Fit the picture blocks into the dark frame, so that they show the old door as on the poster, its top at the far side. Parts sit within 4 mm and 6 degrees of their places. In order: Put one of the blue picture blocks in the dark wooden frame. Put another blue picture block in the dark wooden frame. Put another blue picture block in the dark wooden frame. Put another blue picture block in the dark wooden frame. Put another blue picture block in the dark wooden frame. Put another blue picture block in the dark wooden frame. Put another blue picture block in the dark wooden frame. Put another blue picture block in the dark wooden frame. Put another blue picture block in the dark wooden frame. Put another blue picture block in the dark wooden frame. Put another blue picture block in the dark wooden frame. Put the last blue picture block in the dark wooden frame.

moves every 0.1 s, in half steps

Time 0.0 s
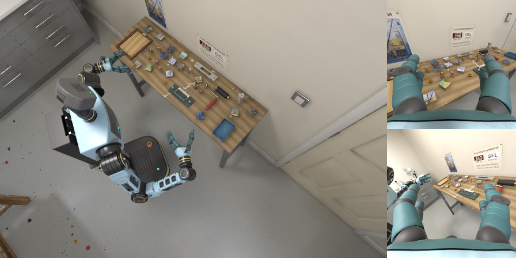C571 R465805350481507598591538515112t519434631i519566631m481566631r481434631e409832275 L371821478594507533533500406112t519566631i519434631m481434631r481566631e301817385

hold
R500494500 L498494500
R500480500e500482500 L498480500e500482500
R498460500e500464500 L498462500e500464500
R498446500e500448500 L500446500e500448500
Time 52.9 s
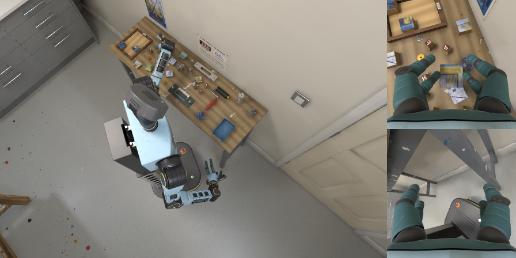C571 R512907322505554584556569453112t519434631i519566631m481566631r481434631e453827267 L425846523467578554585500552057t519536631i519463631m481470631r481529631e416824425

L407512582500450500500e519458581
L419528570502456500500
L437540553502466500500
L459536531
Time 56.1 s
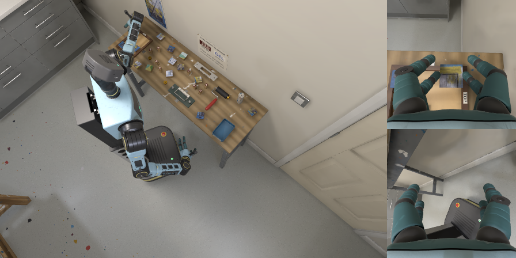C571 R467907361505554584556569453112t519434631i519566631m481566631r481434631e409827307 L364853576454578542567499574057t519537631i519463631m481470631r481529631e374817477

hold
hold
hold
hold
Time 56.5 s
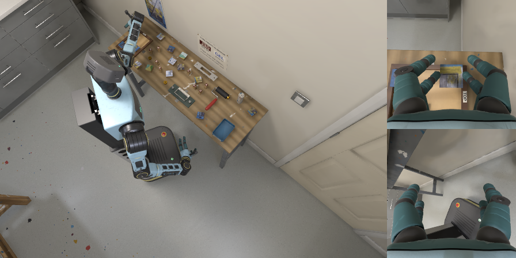C571 R467907361505554584556569453112t519434631i519566631m481566631r481434631e408827307 L364853576453578542567500574057t519537631i519463631m481470631r481529631e374817478

hold
hold
hold
hold
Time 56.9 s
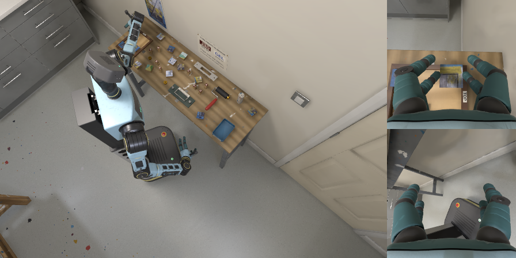C571 R467907361505554584556569453112t519434631i519566631m481566631r481434631e408827307 L364853576453578542567500574057t519537631i519463631m481470631r481529631e374817478

hold
L509510498500502500500
L517518497
L519524496
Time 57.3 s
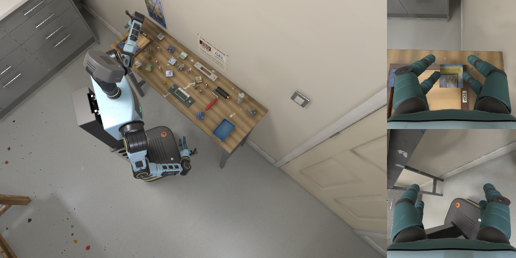C571 R467907361505554584556569453112t519434631i519566631m481566631r481434631e408827307 L365854576454578543567500574057t519537631i519463631m481470631r481529631e375817478

L513520496
L505514497
L500510498
hold
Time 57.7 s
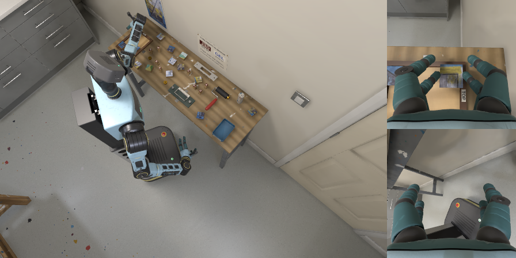C571 R467907361505554584556569453112t519434631i519566631m481566631r481434631e408827307 L367857576454578543568500574057t519537631i519463631m481470631r481529631e376817478

hold
hold
hold
hold
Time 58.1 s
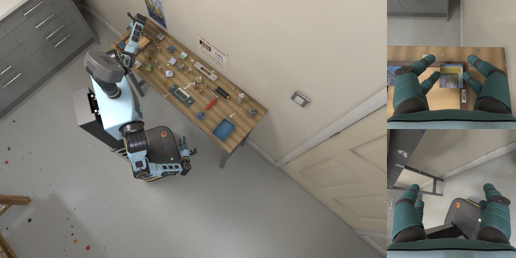C571 R467907361505554584556569453112t519434631i519566631m481566631r481434631e408827307 L367858576454578543568500574057t519537631i519463631m481470631r481529631e376817478

hold
hold
L499498494
L502500492
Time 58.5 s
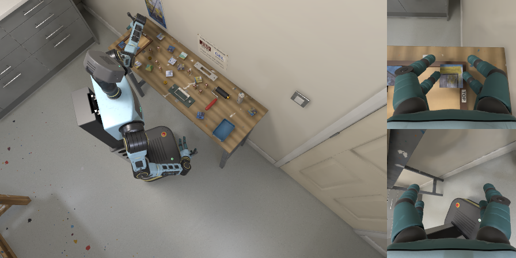C571 R467907361505554584556569453112t519434631i519566631m481566631r481434631e408827307 L367857576454578543568500574057t519537631i519463631m481470631r481529631e376817477

L502502492
L501506494
L499512496
L499518496
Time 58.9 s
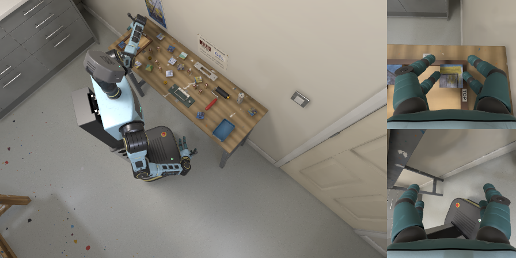C571 R467907361505554584556569453112t519434631i519566631m481566631r481434631e408827307 L367859575454578543568500574057t519537631i519463631m481470631r481530631e376818477

L498522498
L498522498
L498522498
L500518498
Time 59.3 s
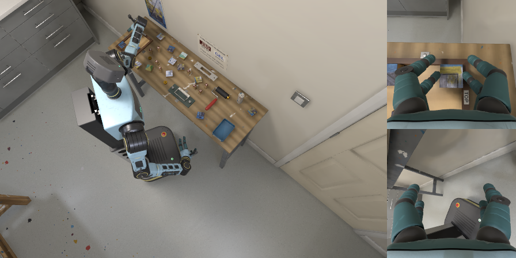C571 R467907361505554584556569453112t519434631i519566631m481566631r481434631e408827307 L367862575454578543567500574057t519537631i519463631m481470631r481529631e376818477

L500512500
hold
L500500502
L500498502
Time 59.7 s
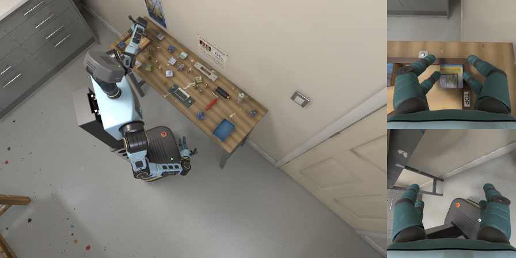C571 R467907361505554584556569453112t519434631i519566631m481566631r481434631e408827307 L367864575454578543567500574057t519537631i519463631m481470631r481529631e376818477

hold
hold
hold
L498498500500500500500
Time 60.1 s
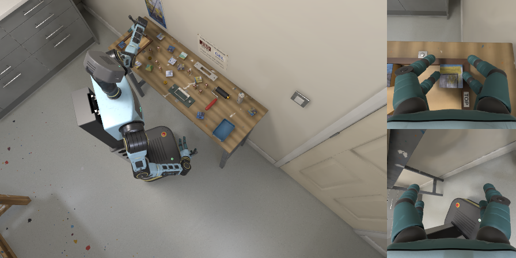C571 R467907361505554584556569453112t519434631i519566631m481566631r481434631e408827307 L367864576454578543568500574057t519537631i519463631m481470631r481529631e376818477

hold
hold
hold
Lm500507499r500493499
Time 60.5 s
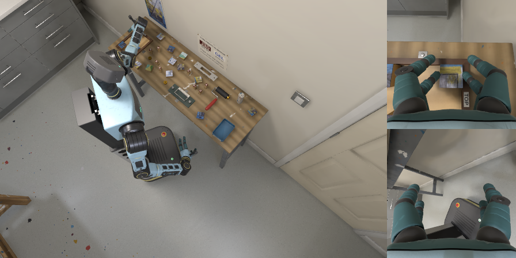C571 R467907361505554584556569453112t519434631i519566631m481566631r481434631e408827307 L367864576454578542568500574057t519537631i519463631m481470631r481529631e376817478

L498496498m500501500r500501500
Lt500502500i500498500m500498500r500502500
L498494498t500505500i500495500m500496500r500504500
L500488498t500511500i500489500m500485500r500516500
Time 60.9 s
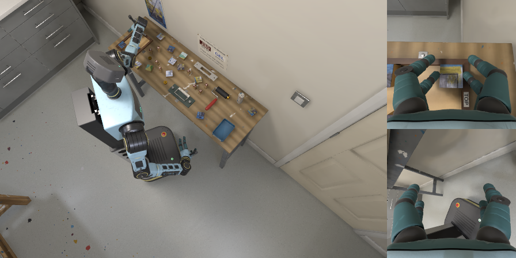C571 R467907361505554584556569453112t519434631i519566631m481566631r481434631e408827307 L367864576454578543568500574060t519538631i519462631m481468632r481532631e376817477

L500476498t500521500i500478500m500473499r500527499
L500452498500502500500t500522500i500477499m500471499r500529499
L503428494500504500500i500484499m500480499
L513418486500516500500i500492499e482508486
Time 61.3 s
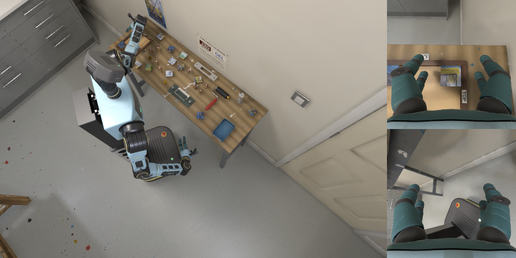C571 R467907361505554584556569453112t519434631i519566631m481566631r481434631e408827307 L367858576454578543568500573105t519561631i519440631m481441631r481559631e376818477

L523420476500528500500r500504500
L533438468500540500500
L540458463500548500500
L542478459500550500500
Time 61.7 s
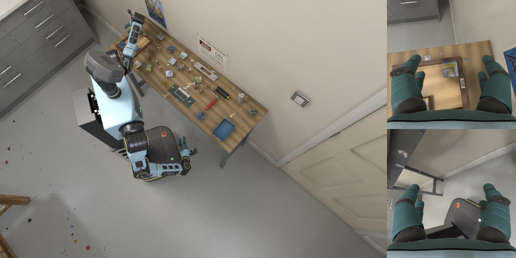C571 R467907361505554584556569453112t519434631i519566631m481566631r481434631e409827307 L372847572462578550580500560110t519563631i519437631m481437631r481563631e372821472

L544490460500552500500
L544496462500552500500
L544498462500552500500e462514454
L542500459500550500500e459512458
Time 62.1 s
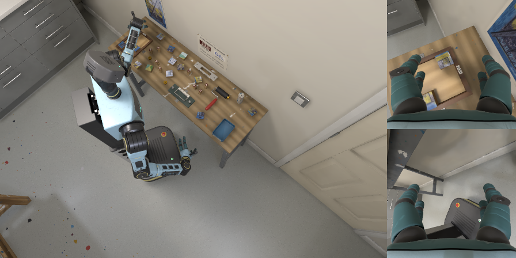C571 R467907361505554584556569453112t519434631i519566631m481566631r481434631e409827307 L379846566478578559593500535110t519563631i519437631m481437631r481563631e368824464

L542500459500550500500
L544500460500550500500
L544498460500552500500
L544500460500552498500
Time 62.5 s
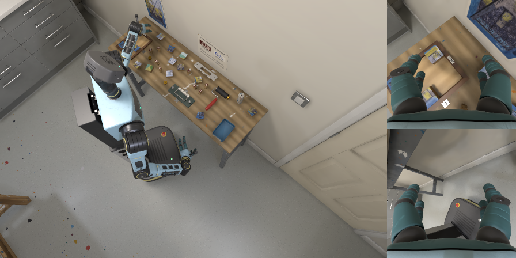C571 R467907361505554584556569453112t519434631i519566631m481566631r481434631e408827307 L387846560494578563600501509110t519563631i519437631m481437631r481563631e362825458

L542500459500552498500
L542500459500552498500
L542498459500550500500e459490482
L544498460498550500500
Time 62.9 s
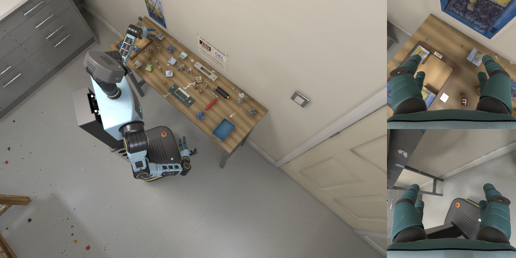C571 R467907361505554584556569453112t519434631i519566631m481566631r481434631e408827307 L394846554512577562598500481110t519563631i519437631m481437631r481563631e356825454

L544500460498550500500
L544500460498552498500
L544500460500552498500
L542498459500552498500
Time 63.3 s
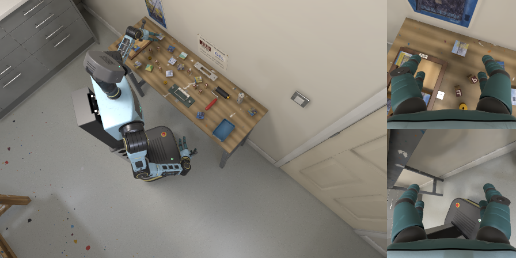C571 R467907361505554584556569453112t519434631i519566631m481566631r481434631e408827307 L402846548528578556589500455110t519563631i519437631m481437631r481563631e350823452

L542498459500552500500
L542498459500552500500
L543498457500552500500
L543500457500550500500e473482515
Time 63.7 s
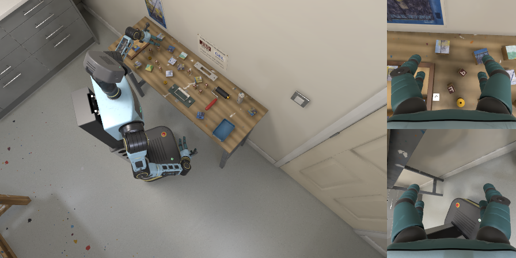C571 R467907361505554584556569453112t519434631i519566631m481566631r481434631e408827307 L409846541542578547573501432110t519563631i519437631m481437631r481563631e346821453

L543500457498550498500e476482518
L542498459498552498500
L542498459498552498500
L542498459500552500500
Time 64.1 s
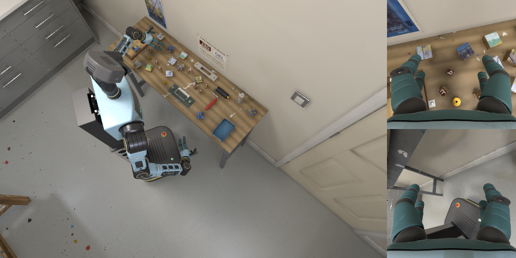C571 R467907361505554584556569453112t519434631i519566631m481566631r481434631e408827307 L416846535554578533552500415110t519563631i519437631m481437631r481563631e343818456

L541500457500550500500
L541500457500550500500
L541500457500552500500
L541498457500552500500
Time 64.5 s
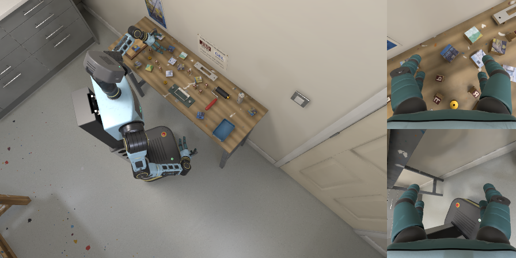C571 R467907361505554584556569453112t519434631i519566631m481566631r481434631e408827307 L423847528560578517527501404110t519563631i519437631m481437631r481563631e342816460

L541498457498552500500
L541498457498550500500
L541498457498550500500
L541498457500550498500
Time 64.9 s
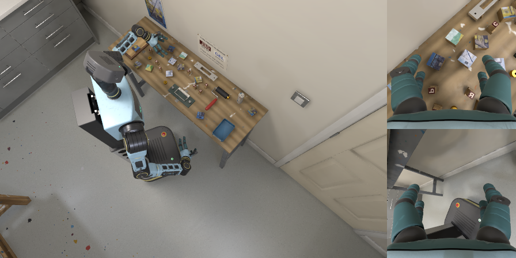C571 R467907361505554584556569453112t519434631i519566631m481566631r481434631e408827307 L429846521563578499499500400110t519563631i519437631m481437631r481563631e344814465

L541498457500552498500
L541498457500552498500
L539500459500552500500
L539504457500552500500
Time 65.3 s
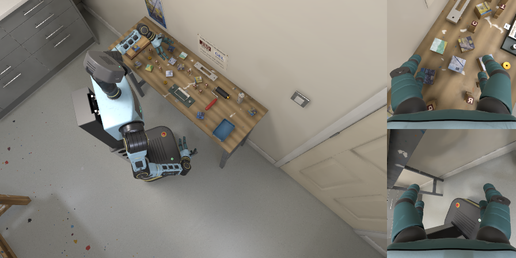C571 R467907361505554584556569453112t519434631i519566631m481566631r481434631e408827307 L436846514561578482471500404110t519563631i519437631m481437631r481563631e347813472

L539510459500550500500
L533524464500544500500
L526534470500536500500
L516532481
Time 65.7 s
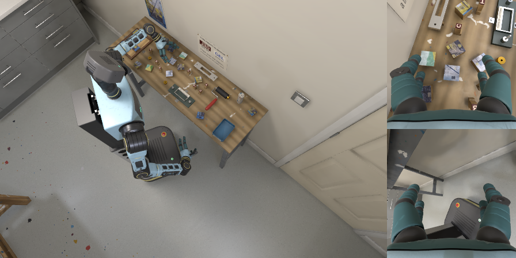C571 R467907361505554584556569453112t519434631i519566631m481566631r481434631e408827307 L442850508554578468448500414110t519563631i519437631m481437631r481563631e353812477

L509520487500512500500
hold
hold
L498498498
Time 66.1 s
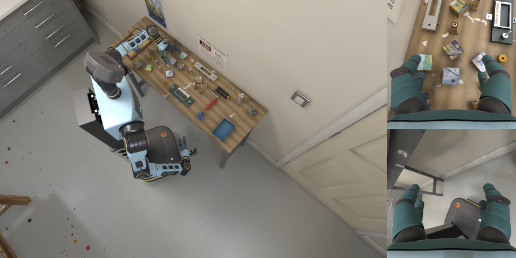C571 R467907361505554584556569453112t519434631i519566631m481566631r481434631e408827307 L443852507552578465444500417110t519563631i519437631m481437631r481563631e354812478

hold
hold
L498522500t500488500i500512500m500512500r500488500
L498546502500502500500
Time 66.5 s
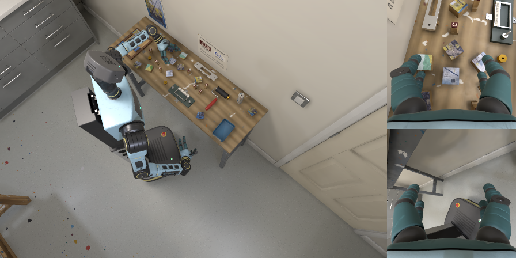C571 R467907361505554584556569453112t519434631i519566631m481566631r481434631e408827307 L443853507552578465444500417106t519561631i519439631m481439631r481561631e354812478

L498566502t500489500i500512500m500512500r500489500
L498570500t500489500i500511500m500511500r500489500
L498556500500502500500t500489500i500512500m500511500r500489500
L498540500t500489500i500512500m500511500r500489500
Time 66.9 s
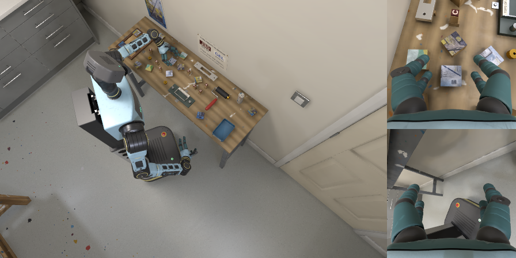C571 R467907361505554584556569453112t519434631i519566631m481566631r481434631e408827307 L443863507552577464443500418075t519545631i519454631m481454631r481547632e357814477

L498522498t500496500i500504500m500504500r500495500
Lt500493499i500511499m500511499r500489499
Lt500496500i500504500m500504500r500496500
Lt500499500i500502500m500501500r500499500
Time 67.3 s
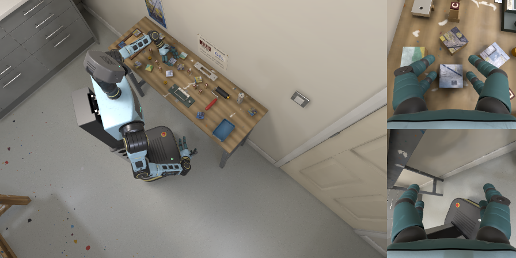C571 R467907361505554584556569453112t519434631i519566631m481566631r481434631e408827307 L442866507552578463443500418057t519537631i519464631m481463631r481537631e357814476

Lt500499500i500499500m500501500r500499500
Lm500501500r500499500
Lt500499500m500511500r500488500
Lm500512500
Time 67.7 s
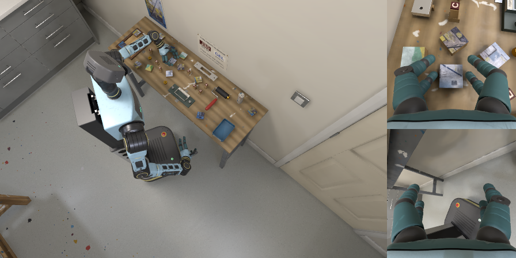C571 R467907361505554584556569453112t519434631i519566631m481566631r481434631e408827307 L442866507552578464443500418057t519536631i519463631m481465631r481535631e357814476

Lm500515498r500485498
Li500501500m500515497r500485497
Lm500515497
hold
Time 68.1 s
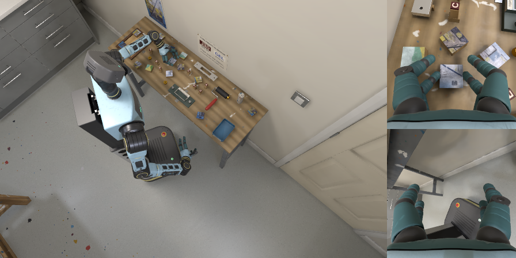C571 R467907361505554584556569453112t519434631i519566631m481566631r481434631e408827307 L442866507552578464443500418057t519536631i519463631m481470631r481530631e357814476

hold
hold
hold
hold
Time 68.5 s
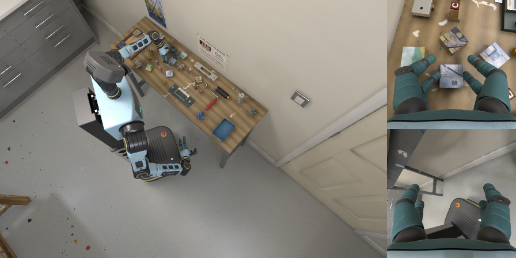C571 R467907361505554584556569453112t519434631i519566631m481566631r481434631e408827307 L442866507552578464443500418057t519536631i519464631m481471631r481530631e357814476

L498472500
L498444502500498500500
L493416507500488500500
L486406510500478500500
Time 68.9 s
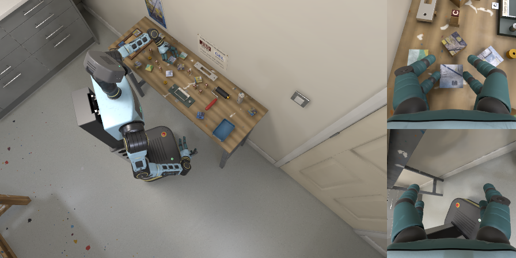C571 R467907361505554584556569453112t519434631i519566631m481566631r481434631e408827307 L442860508552578464444500417057t519536631i519464631m481471631r481530631e356813477

L478418518500466500500
L473438523500458500500
L470464527500452500500
L470480529500450500500
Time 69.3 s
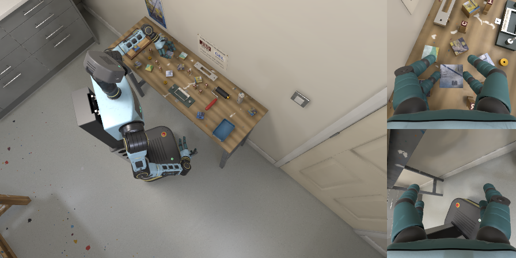C571 R467907361505554584556569453112t519434631i519566631m481566631r481434631e408827307 L439849511558578476462500407057t519536631i519464631m481471631r481530631e349812474

L468492530500448500500
L468496530500448500500
L468498530500448500500
L468498528502448500500
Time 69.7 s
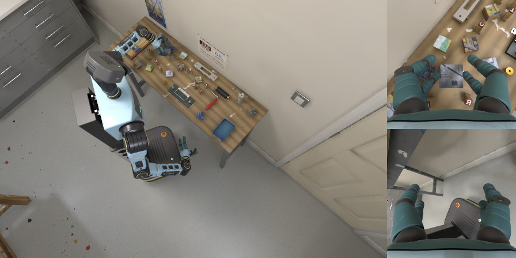C571 R467907361505554584556569453112t519434631i519566631m481566631r481434631e408827307 L434848517562578493489500401057t519536631i519464631m481471631r481530631e345814468

L468500530502448500500
L468500528502448500500
L468500530500448500500
L470498531500448500500
